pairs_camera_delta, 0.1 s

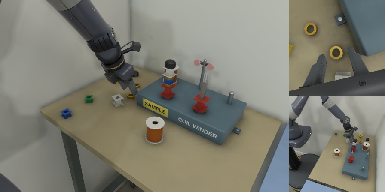R -53 -26 789, 30 60 74, 71 39 -59, 43. Camera 451, 2 -84 -54

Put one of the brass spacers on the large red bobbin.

position x=+2 y=+9 z=+13 rotation rx=+0.1 ry=+0.0 rz=+0.0 grip=-2
